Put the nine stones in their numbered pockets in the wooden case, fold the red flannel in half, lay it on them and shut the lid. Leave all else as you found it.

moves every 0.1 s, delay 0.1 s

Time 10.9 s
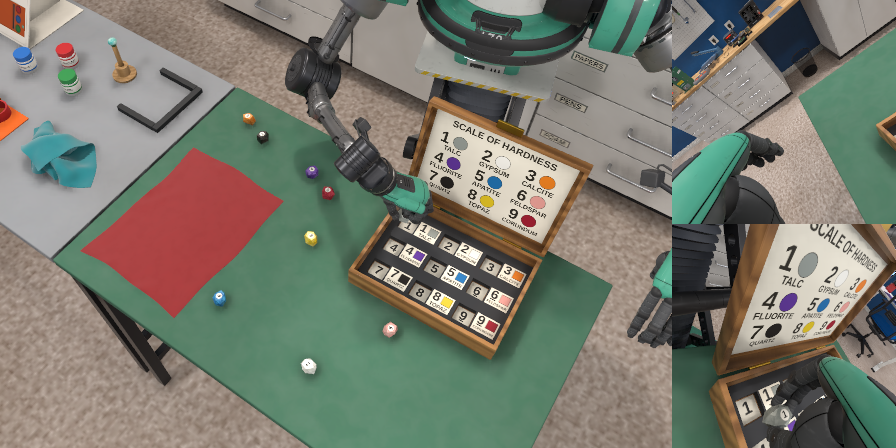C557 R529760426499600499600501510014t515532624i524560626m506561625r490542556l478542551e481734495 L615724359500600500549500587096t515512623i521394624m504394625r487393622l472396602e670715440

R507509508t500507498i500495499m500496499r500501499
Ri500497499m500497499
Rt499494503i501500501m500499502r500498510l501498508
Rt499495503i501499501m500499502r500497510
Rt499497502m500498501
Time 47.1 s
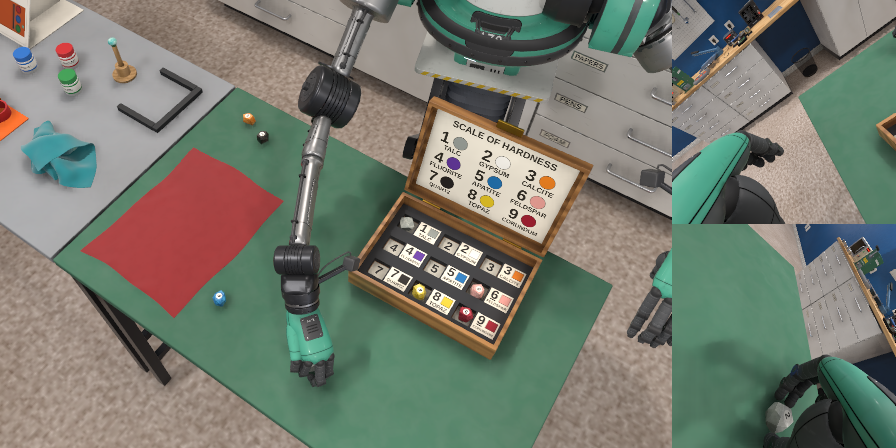C557 R482777355481598491541500409033t515523625i524571625m507571625r490541566l479539560e490715461 L615724359500600500549500587096t515512623i521394624m504394625r487393622l472396602e670716440

Rt500505500i500496500m500495500
Rt500505500i500496500m500495500
Rt500499500i500501500m500495500
Rt500505498i500499499m500499499r500500499l500500499
Rt501511497i499496499m499497498r500500497l500500497
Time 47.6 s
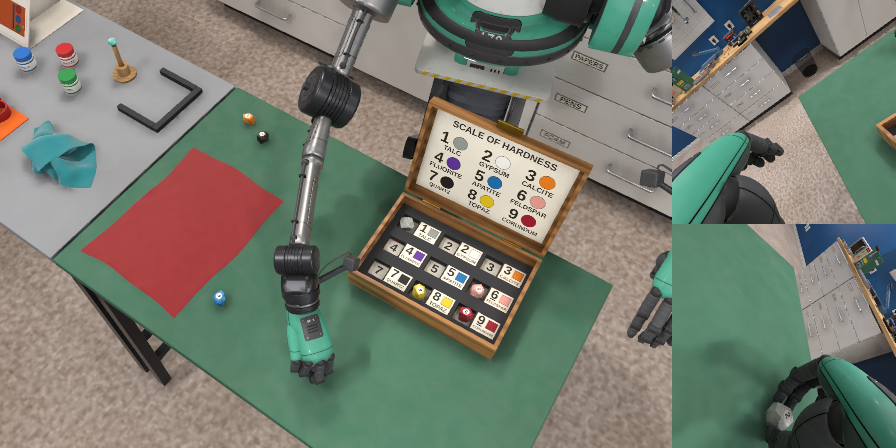C557 R482777355481598491541500409023t515528625i524567625m507564626r490541566l479539560e490715461 L615724359500600500549500587096t515512623i521394624m504394625r487393622l472396602e670716440

Rt501512497l501500497
Rt501509497m500496498r500500497l501501497
R501497501t501509498i500495499m500495498r500500497l501501497
R504489504500499500500
R510480509500496499500r500500497l500500498
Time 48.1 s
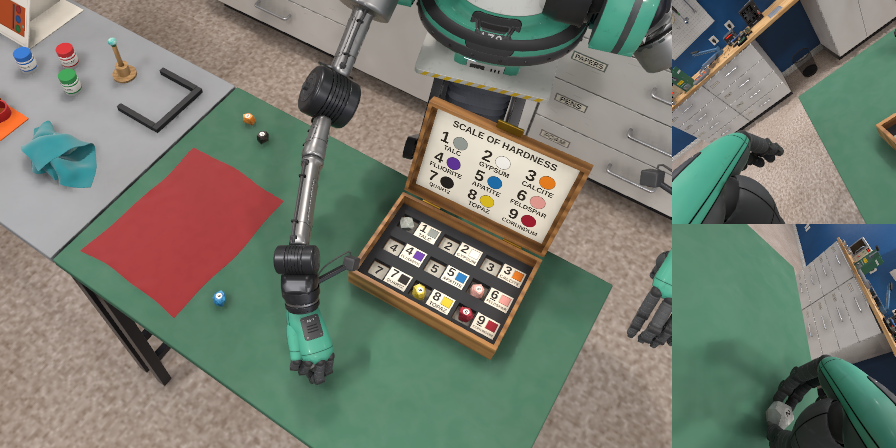C557 R482777355481598491541500409020t515531624i524567625m506565625r490541562l479540556e490715462 L615724359500600500549500587096t515512623i521394624m504394625r487393622l472396602e670716440

R517475517501491498500t501510497i499495499l500500498
R525474524502487498500t501512497i499494499m500494498r499500497l500500498
R532476531502484498500t501513496i499493498l500501498
R537479535502483497500r500501498
R538483537503483497500l500501499
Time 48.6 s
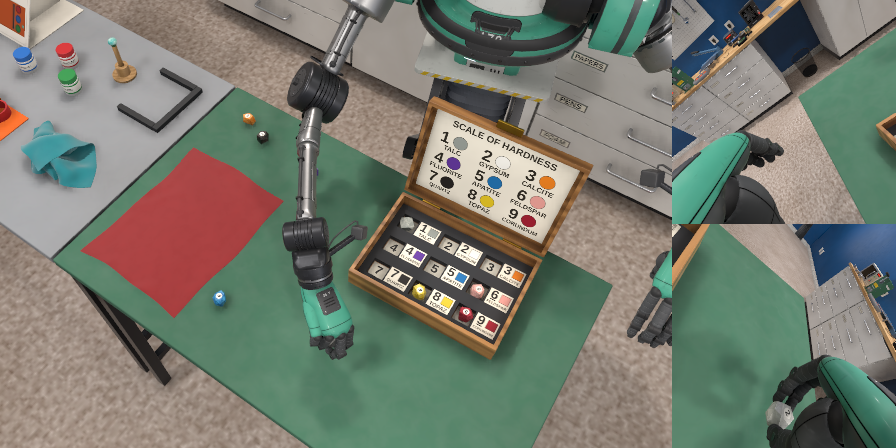C557 R492766364485598489555500416020t515531624i524566625m506565625r490540558l479540552e484721471 L615724359500600500549500587096t515512623i521394624m504394625r487393622l472396602e670716440

R539486537503482497500
R540489537504482497500m500493498r500501499l500501499
R541491537504482497500
R541494538504482497500
R542496538504482497500
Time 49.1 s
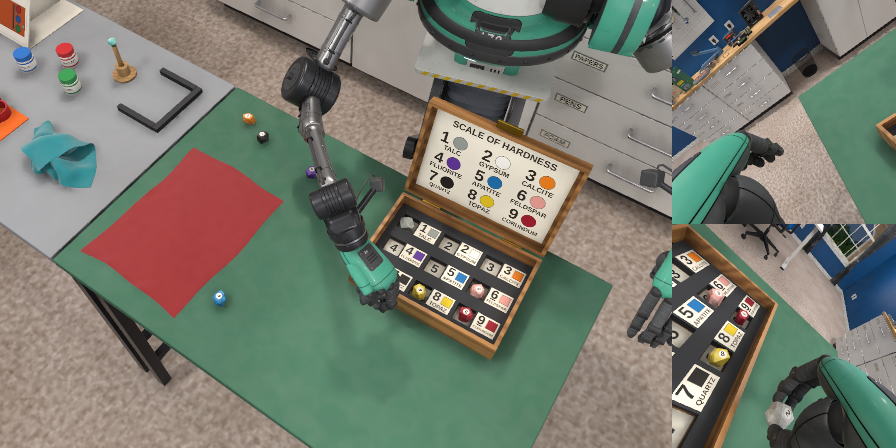C557 R512759382492599490577500436019t515531624i524566625m506565625r490542556l478542551e481727480 L615724359500600500549500587096t515512623i521394624m504394625r487393622l472396602e670716440

R542497538504482497500
R542499538504482498500
R541502538504482499500
R541504538504483498500
R541507537504483498500
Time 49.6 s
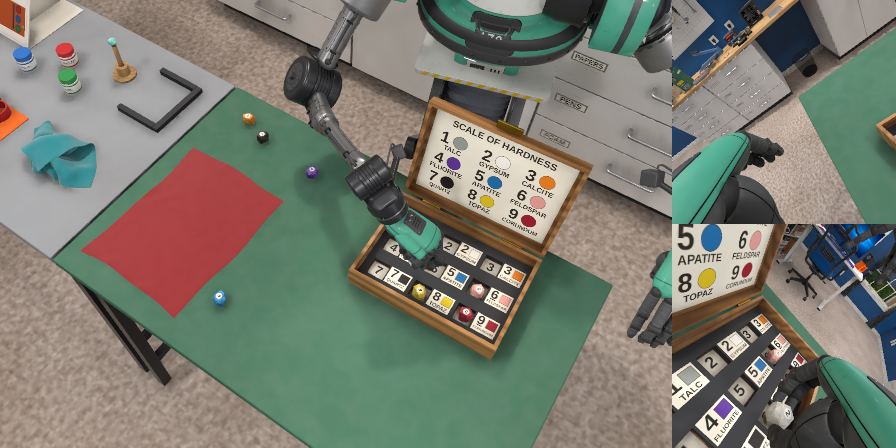C557 R533758401498600494593500463019t515531624i524566625m507565625r490542556l478542551e482730485 L615724359500600500549500587096t515512623i521394624m504394625r487393622l472396602e670716440

R539510535504483499500
R532512527503486499500
R521512519502490499500
R510507510502495499500
R503502503501498500500
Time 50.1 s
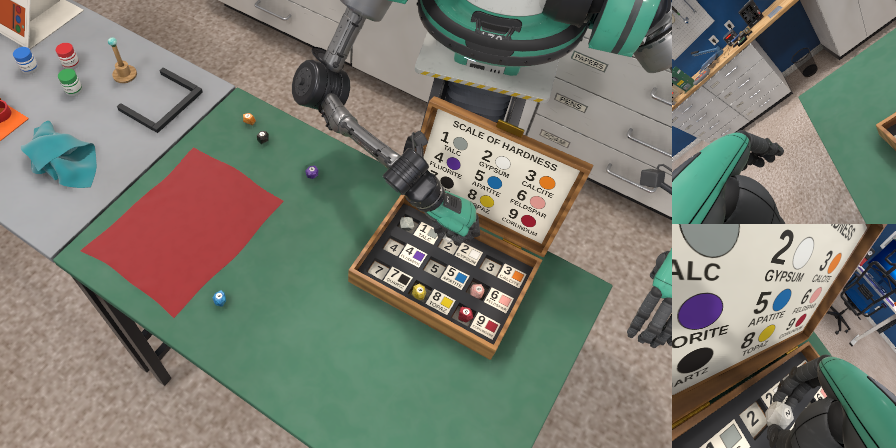C557 R550763416500600499599500487019t515531624i524566625m507565625r490542556l478542551e486734487 L615724359500600500549500587096t515512623i521394624m504394625r487393622l472396602e670716440

hold
hold
R499506500
R498512500t502512496r499501499
R498517500
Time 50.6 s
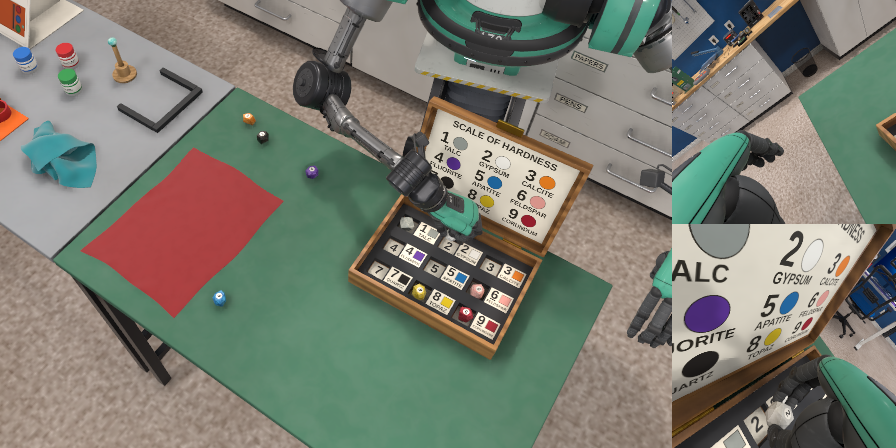C557 R551764417500600500599500489019t515531624i524566625m507565625r490542556l478542551e486734487 L615724359500600500549500587096t515512623i521394624m504394625r487393622l472396602e670716440

R499516500
R500513500
R500509500
hold
hold
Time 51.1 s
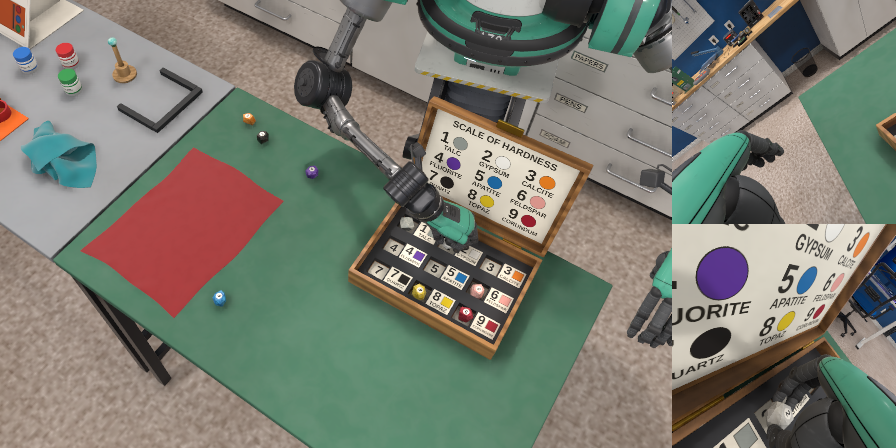C557 R550772417500600500599500489020t515531624i524566625m507564625r490543556l478542551e487735488 L615724359500600500549500587096t515512623i521394624m504394625r487393622l472396602e670716440

hold
Rt501506499i499497499m500497499
Rt499500500i500499500m500499500
Rt500499500i500501500m500501500
Rt500499500i500502500m500502500
Rt500498500i500503500m500502500
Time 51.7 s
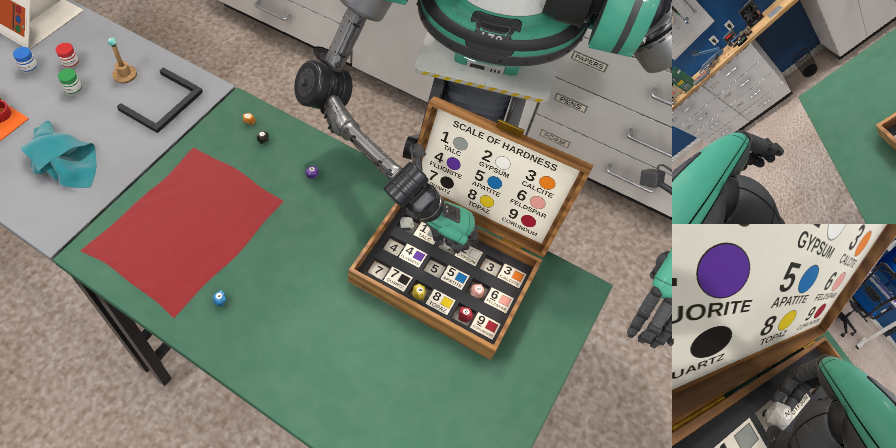C557 R550772417500600500599500489022t515529624i524567625m507565626r490543556l478542551e487735488 L615724359500600500549500587096t515512623i521394624m504394625r487393622l472396602e670716440

Rt500497500i500503500m500503500
Rt500489500i500508500m500509500r500499504l500498503
Rt500485500i500508500m500510500r500499503l500499503
Rt500486500i500505500m500508500r500498506l501498506
Rt500493500m500505500r500499504l500499503
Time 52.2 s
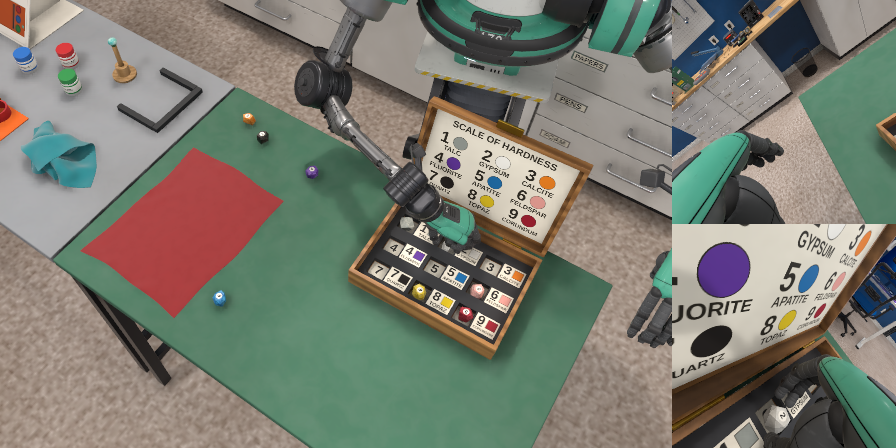C557 R550772417500600500599500489040t515520624i524575625m507574625r490542558l478541553e487735488 L615724359500600500549500587096t515512623i521394624m504394625r487393622l472396602e670716440

Rt500501500r500500504l500500503
Rr500501503l500500502
R500499501r500500502
R500498501r500500502l501500501
R500495500t500501500l501500501
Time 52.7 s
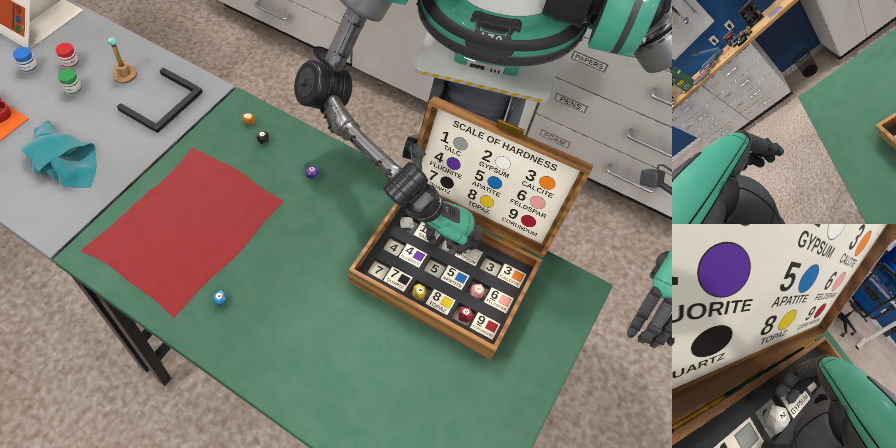C557 R550772417500600500599500489047t515515624i524577625m507578625r490541564l478540558e486735488 L615724359500600500549500587096t515512623i521394624m504394625r487393622l472396602e670716440

R500491500m500499500r500499501
R497484503l500499501
R490476508500501500500
R479475515500502500500
R467480523500504500500
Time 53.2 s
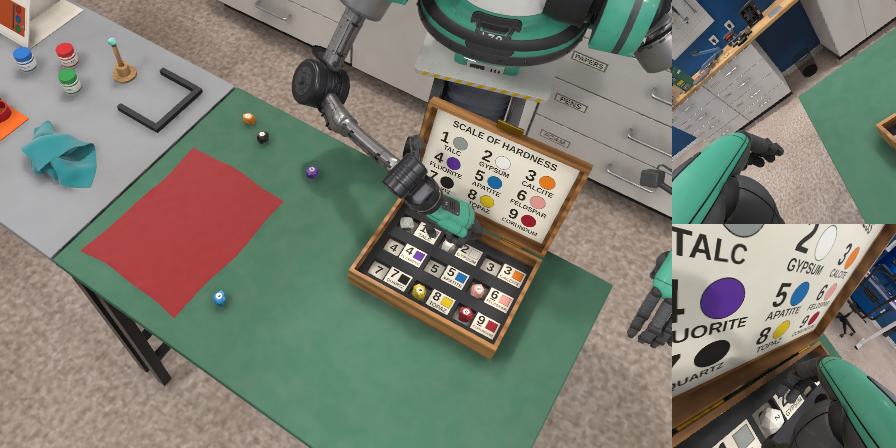C557 R549766418500600500599500489046t515516624i524577625m507578625r490540566l478539559e484734489 L615724359500600500549500587096t515512623i521394624m504394625r487393622l472396602e670716440

R458489529500505500500
R454495531501504500500
R453500530501504500500
R452503529501504500500
R452505529501505500500
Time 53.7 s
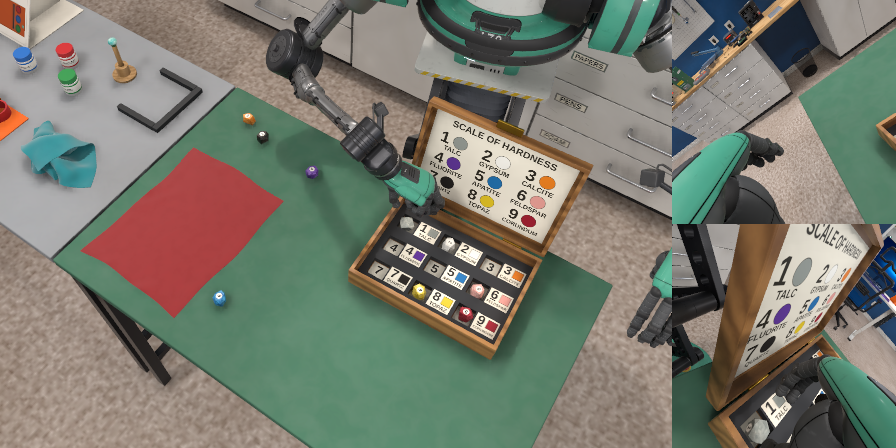C557 R529760432501600499598499481046t515516624i524577625m507578625r490540566l478539559e470729507 L615724359500600500549500587096t515512623i521394624m504394625r487393622l472396602e670716440

R452506529501505500500
R453507529501504500500
R453508530500504501500
R453508530500504501500
R454508530501505500500e489460537
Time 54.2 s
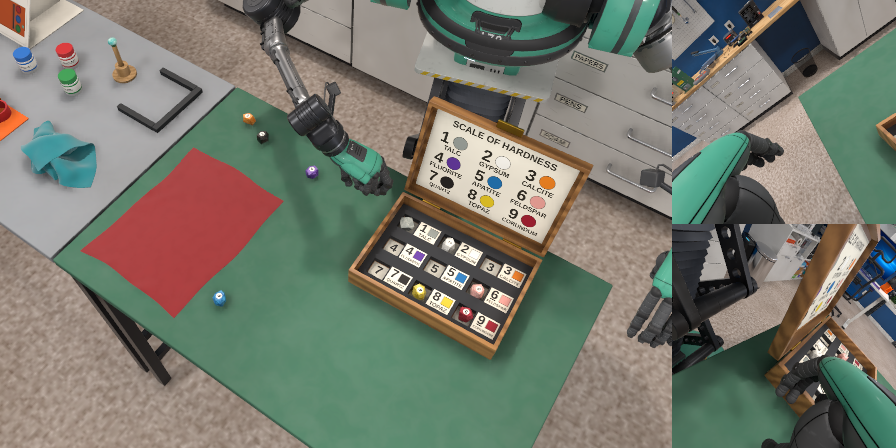C557 R505763447501600499596499473046t515516624i524577625m507578625r490540566l478539559e458714530 L615724359500600500549500587096t515512623i521394624m504394625r487393622l472396602e670716440

R454507530501505500500e497468535
R455507531501504500500e507483535
R459505530501504501500
R466503526501504501500
R476502519
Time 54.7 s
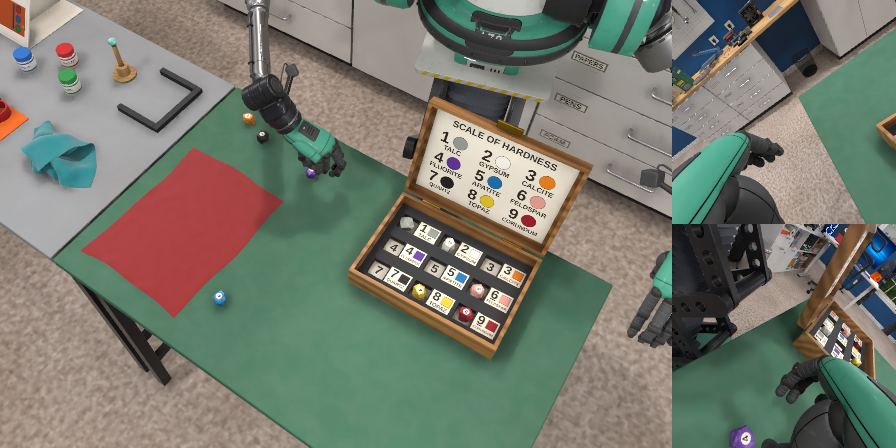C557 R482766462501600499594499466046t515516624i524577625m507578625r490540566l478539559e459702549 L615724359500600500549500587096t515512623i521394624m504394625r487393622l472396602e670715440

R488501509
hold
hold
hold
R506510499t500502500i500498500m500497500
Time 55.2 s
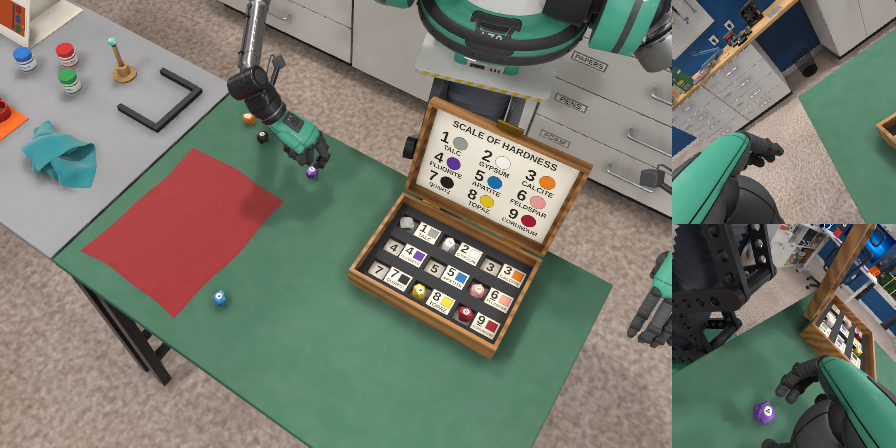C557 R476766467500600500593500464046t515516624i524577625m507578625r490540566l478539559e462703553 L615724359500600500549500587096t515512623i521394624m504394625r487393622l472396602e670715440

R511520498t500504500i500496500m500495500
R511525498500501500500t500504500i500496500m500495500
R507521498500501500500t499500500i499500500m499500500e497501495
R503515499t500504500i499499500m500498500e498501496
R501508500t500501500i500499500m500499500
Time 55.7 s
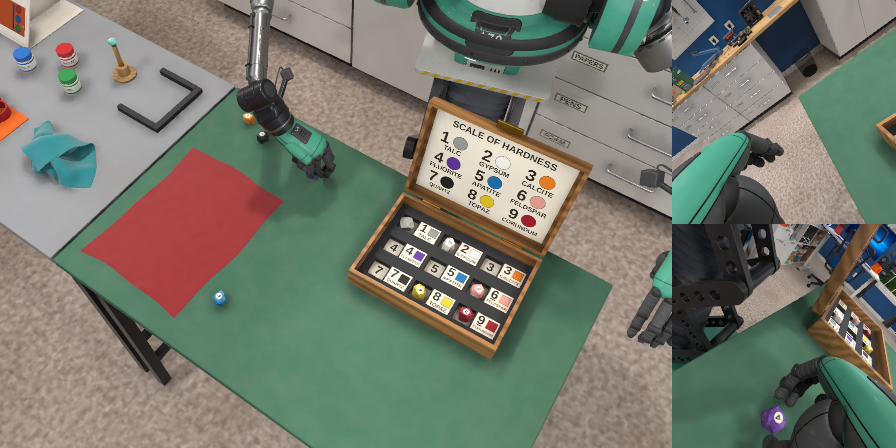C557 R480775466500600500593500463039t515519624i524573625m506573625r490540566l478539559e461704551 L615724359500600500549500587096t515512623i521394624m504394625r487393622l472396602e670715440

Rt500502500i500499500
Rt500507499i500496500m500496499r500500498l501500499
Rt500501500i500500501m500499500r500500501l501500500
Rm500501500r500500501
Ri500501500
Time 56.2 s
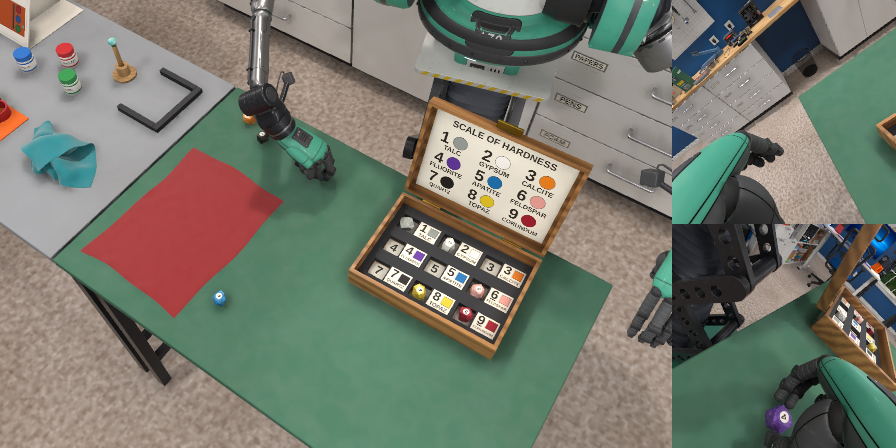C557 R480777466500600500593500463031t515525624i523571625m506570625r490540565l479539559e461704550 L615724359500600500549500587096t515512623i521394624m504394625r487393622l472396602e670715440

Rt500503500i500493499m500496500
hold
Rt500504500i500495500
Rt500503500i500496500m500496500
Rt500503500i500496500m500496500
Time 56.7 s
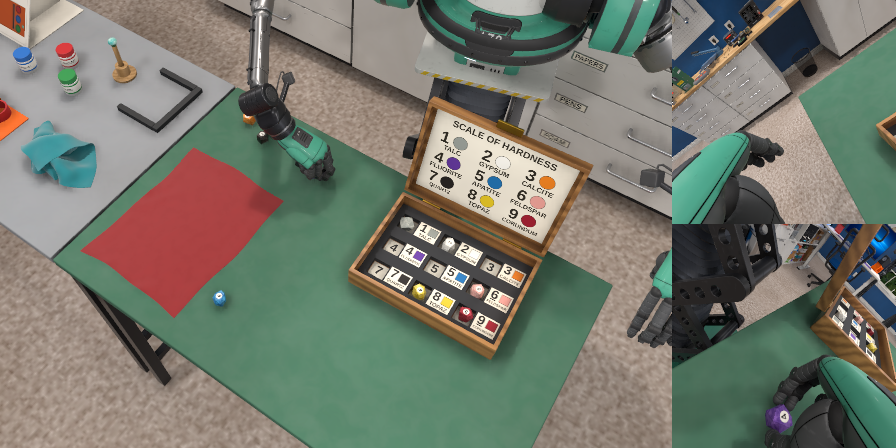C557 R480777466500600500593500463025t515526624i524565625m506567625r490540566l479539559e461704550 L615724359500600500549500587096t515512623i521394624m504394625r487393622l472396602e670715440

Rt500499500i500495500m500496500
Ri500501500m500495500
Rt500504499i500499499m500499499
Rt501511498i499496499m500499499r500500498l500500498
Rt501512498i499495499m500498499r500500497
